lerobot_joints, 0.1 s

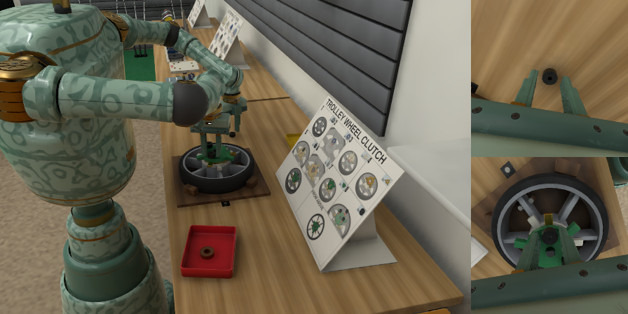R joints 89 -3 -103 89 -123 92 161, 367 87 101, -1 1 -100, -100 7 1, 30. L joints 65 69 -88 100 96 -78 5, 406 397 18, 0 -1 -100, 78 62 0, 36. Torso joints 388. Base. Camera 504 -908 679, -6 86 -51, 100 6 -1
{"right_j1.pos": 88.6, "right_j2.pos": -3.2, "right_j3.pos": -103.3, "right_j4.pos": 89.2, "right_j5.pos": -122.9, "right_j6.pos": 91.6, "right_j7.pos": 160.6, "right_grip.pos": 27, "left_j1.pos": 64.6, "left_j2.pos": 68.6, "left_j3.pos": -87.5, "left_j4.pos": 99.6, "left_j5.pos": 96.5, "left_j6.pos": -78.5, "left_j7.pos": 4.6, "left_grip.pos": 33, "t1.pos": 388.4, "forward.pos": 0.0, "left.pos": 0.0, "turn_left.pos": 0.0}

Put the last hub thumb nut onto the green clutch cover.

{"right_j1.pos": 88.6, "right_j2.pos": -3.2, "right_j3.pos": -103.3, "right_j4.pos": 89.2, "right_j5.pos": -122.9, "right_j6.pos": 91.6, "right_j7.pos": 160.6, "right_grip.pos": 27, "left_j1.pos": 63.8, "left_j2.pos": 68.0, "left_j3.pos": -87.6, "left_j4.pos": 98.6, "left_j5.pos": 95.6, "left_j6.pos": -77.3, "left_j7.pos": 4.0, "left_grip.pos": 33, "t1.pos": 388.4, "forward.pos": 0.0, "left.pos": 0.0, "turn_left.pos": 0.0}
